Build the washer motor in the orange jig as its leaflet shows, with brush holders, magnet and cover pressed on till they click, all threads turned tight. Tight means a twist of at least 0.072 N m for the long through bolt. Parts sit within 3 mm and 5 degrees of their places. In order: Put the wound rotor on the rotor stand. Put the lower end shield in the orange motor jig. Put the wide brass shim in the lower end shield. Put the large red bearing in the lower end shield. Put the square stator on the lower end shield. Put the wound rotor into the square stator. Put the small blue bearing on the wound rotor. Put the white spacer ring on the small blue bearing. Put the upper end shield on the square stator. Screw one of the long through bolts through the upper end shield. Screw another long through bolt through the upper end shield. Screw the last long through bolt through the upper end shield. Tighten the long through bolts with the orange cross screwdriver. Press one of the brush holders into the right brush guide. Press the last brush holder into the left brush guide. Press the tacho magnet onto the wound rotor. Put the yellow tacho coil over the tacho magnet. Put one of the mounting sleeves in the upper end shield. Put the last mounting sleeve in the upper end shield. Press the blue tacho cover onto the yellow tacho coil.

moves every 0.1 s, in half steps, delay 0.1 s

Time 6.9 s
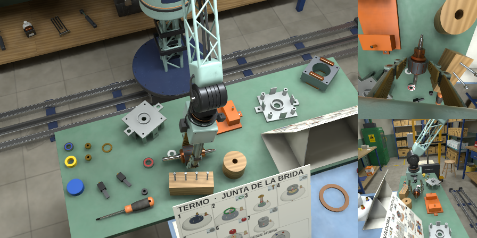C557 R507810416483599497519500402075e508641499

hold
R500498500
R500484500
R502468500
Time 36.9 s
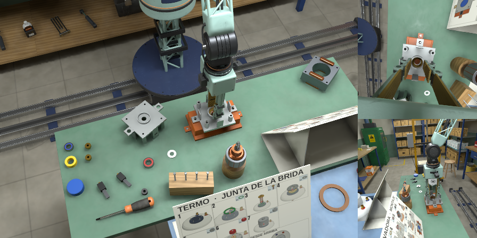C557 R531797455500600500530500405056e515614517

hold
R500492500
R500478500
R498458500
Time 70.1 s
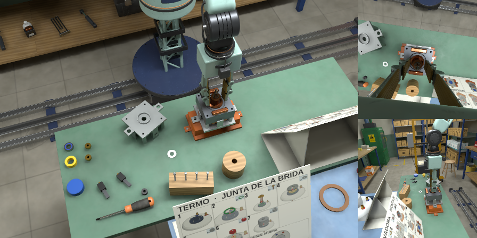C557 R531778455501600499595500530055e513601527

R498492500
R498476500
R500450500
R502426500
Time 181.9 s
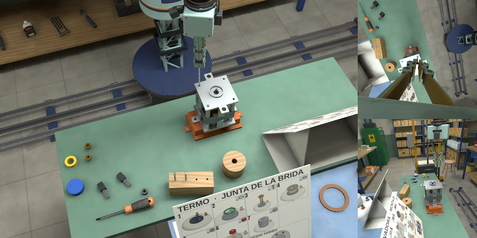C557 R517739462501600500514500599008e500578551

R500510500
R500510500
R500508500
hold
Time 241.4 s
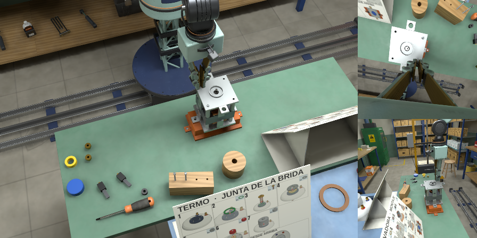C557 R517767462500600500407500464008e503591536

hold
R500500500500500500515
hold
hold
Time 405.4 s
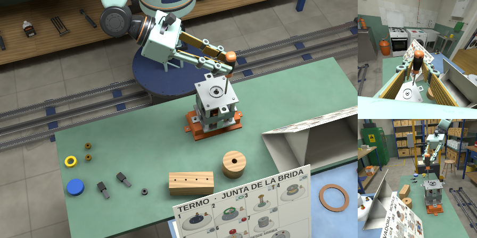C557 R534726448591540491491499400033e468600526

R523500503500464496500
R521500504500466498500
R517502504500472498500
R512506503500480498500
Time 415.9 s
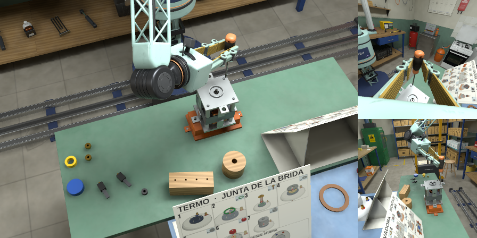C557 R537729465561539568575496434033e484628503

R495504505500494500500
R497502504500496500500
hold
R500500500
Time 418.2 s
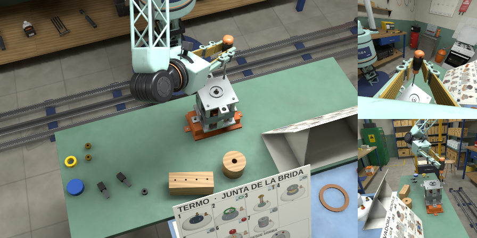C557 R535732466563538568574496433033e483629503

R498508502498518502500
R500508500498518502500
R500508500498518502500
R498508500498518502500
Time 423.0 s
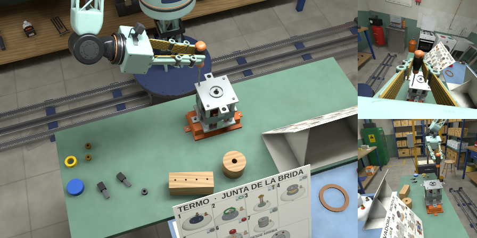C557 R512731461588540525529495404033e455611519

hold
R500502500
R500506500
R500508500
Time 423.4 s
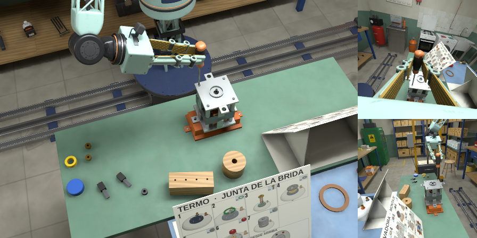C557 R512731461588540525529495405033e456611518

R500508500
R500508500
R500508500
hold
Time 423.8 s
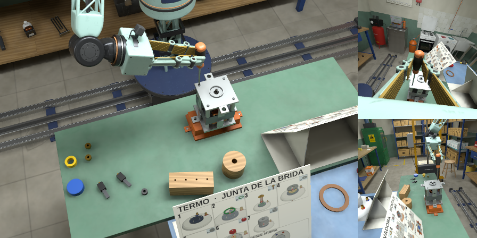C557 R512732461588539525529496405033e455612518

hold
R500508500500506502500
R500508502498510502500
R500508502498516502500
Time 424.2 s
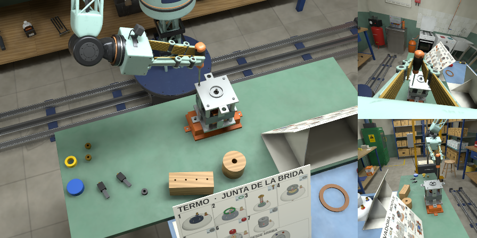C557 R512732461589539523527496404033e455612518

R502508502500516504500
R502508502500518504500
R500508502500518502500
R500508502500518502500
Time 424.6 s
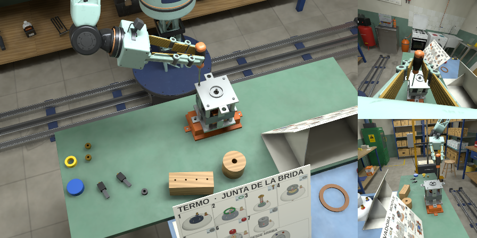C557 R512732462591539511514495401034e453607522

R500508500500516502500
R502508500500516504500
R500508502500518504500
R500508502500518504500
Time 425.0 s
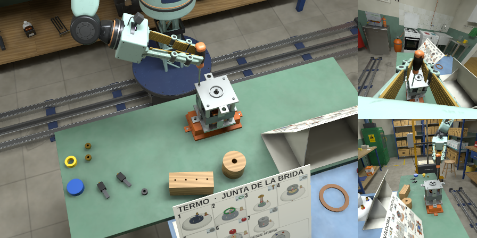C557 R512732462592539499501495400034e452603527

R500508502502518504500
R502508500502518504500
R500508502502518502500
R500508502502518502500
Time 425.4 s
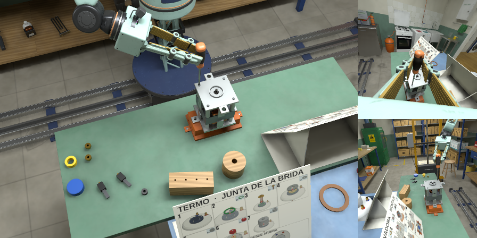C557 R512732463591539484485494401034e452597532

R500508502502518502500
R502508502502518504500
R502508502502518504500
R502508500504516501500
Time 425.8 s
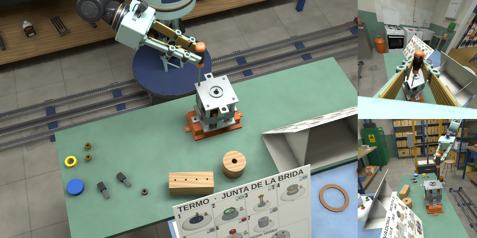C557 R512732464588539472472494404034e452593536

R502506500504512501500
R502500500504504501500
R502492498502498502500
R500484496502492500500
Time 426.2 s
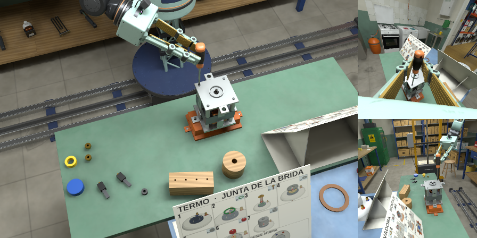C557 R512732464586540469468495405034e453592538

R497478492500492500500
R496484486
R498492480498498498500
R498496486
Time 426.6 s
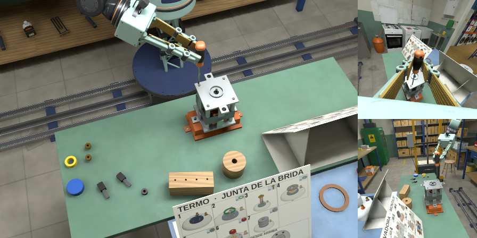C557 R512729462587541474473496404034e454591539

hold
hold
R500500500500502500500
R500498498
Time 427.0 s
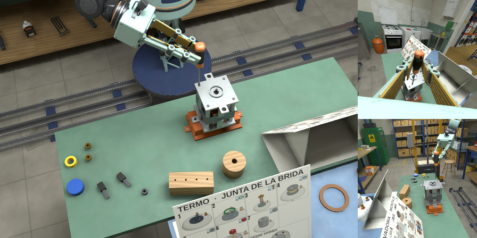C557 R512729461588540473473495404034e453591538

R500484498
R498470496500498502500
R493466489501498508500
R487474475501496512500
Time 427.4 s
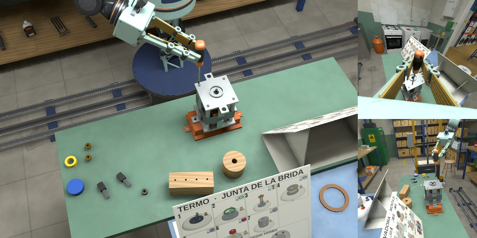C557 R511724459587542474473495404034e455588541

R479500458502494520500
R471528441503492528500
R465552432504492534500
R465566426502492536500
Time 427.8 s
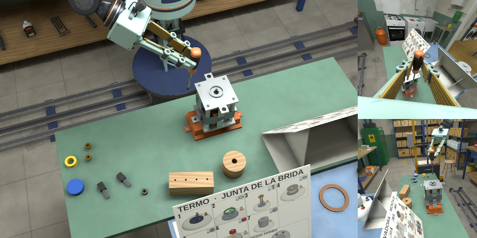C557 R506726451582554480480494402034e456588541

R463574426501492538500
R463576426499494538500
R463578426497494539500
R463578426497494541500
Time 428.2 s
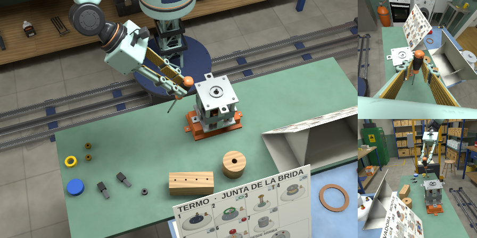C557 R499741436567573488490493401033e459597531

R463578426497492541500
R463578426495492541500
R462580424495492541500
R462580424493492541500
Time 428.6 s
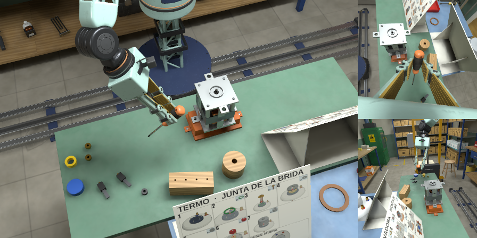C557 R490759418545589492501491400033e465611517

R465580426493492541500
R465578426491492539500
R463578426491490539500
R463580426491490541500
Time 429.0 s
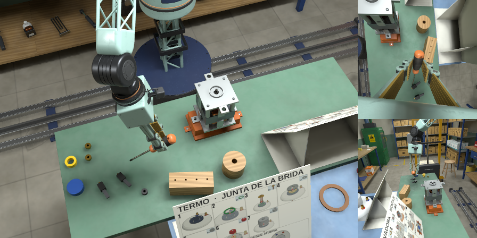C557 R483773405525597492509490401033e470621509

R463580426489490542500
R463578426487490540500
R463580428487490540500
R463580428487490540500
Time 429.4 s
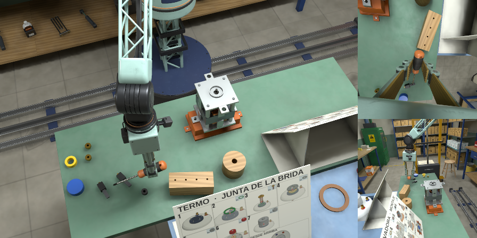C557 R475788390501599489520489403033e477637499

R465578432487490540500
R468574437486490536500
R476566449488492530500
R481556460491494523500
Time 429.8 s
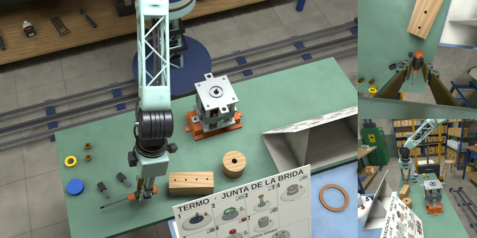C557 R468804376479596482529489405033e484656491

R487540475492496515500
R494528487493496509500
R498516498
hold
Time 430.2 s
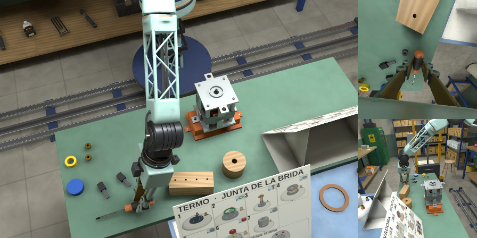C557 R466811371471593478533488406033e488665487

hold
hold
hold
R500504502
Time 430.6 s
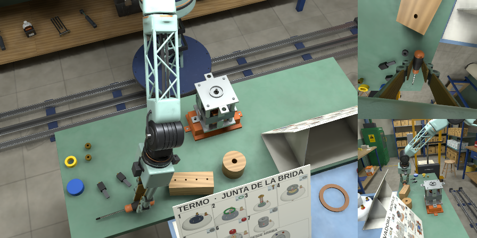C557 R466812371471593477533487406033e488665487

R500506500
R500510500
R500510500
R500508500500500502500
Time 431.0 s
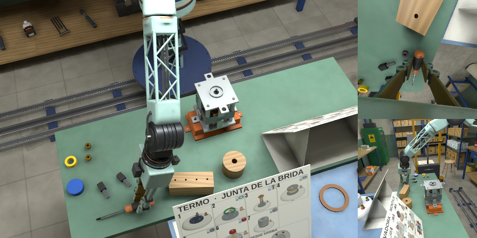C557 R466813371471593478533488406033e488666487

R500504500
R502504500
hold
hold
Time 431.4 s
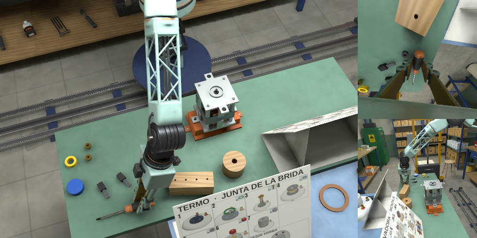C557 R466814371470593477533488406033e489667487

R500500500500500500500
hold
hold
hold
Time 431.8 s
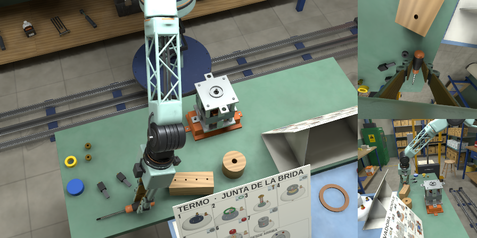C557 R466814371470593477533488406033e489667487

R500500500500500500510
R500500500500500500508
hold
hold
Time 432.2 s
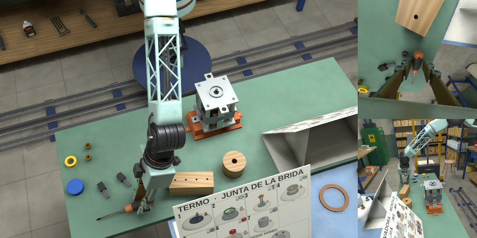C557 R466814371470593478533488406042e488667487

hold
R500490500
R500476500
R498460502502496498500
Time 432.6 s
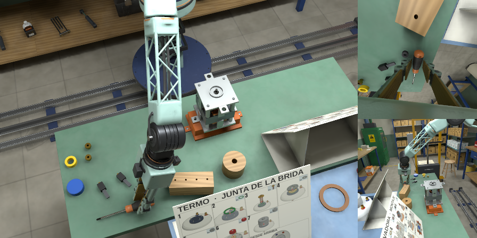C557 R466813371470593478533488406042e488667487

R497452504502490498500
R491458509503482496500
R490468513503474496500
R488482516505466495500
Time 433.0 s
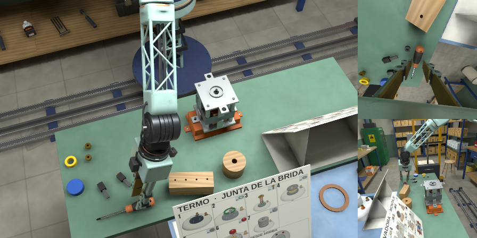C557 R465804373474593476541488410042e487659490

R486490518507464493500
R486494520507462493500
R486496518507462493500
R486496518507462495500
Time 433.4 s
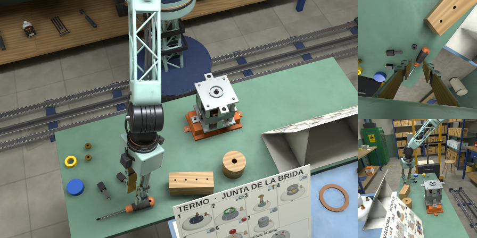C557 R462802376483595474563490423042e480651492

R484500518507462495500
R486502518507462495500
R486500518507462495500
R486502518510462497500
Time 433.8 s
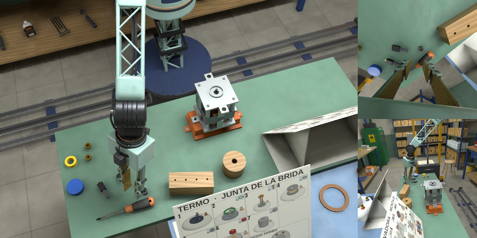C557 R460801380492596475582492443042e474648494

R486504518510462497500
R486504518508462497500
R484502518508462497500
R486502518508462499500
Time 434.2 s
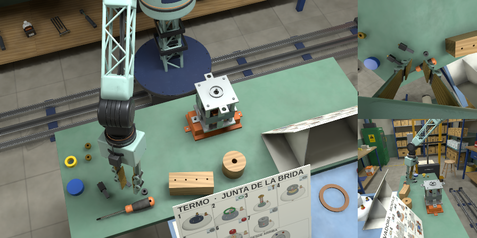C557 R456802384500598480595494470042e467648495

R488504518508462499500
R486506518508464501500
R484504518508464501500
R486506518508462501500
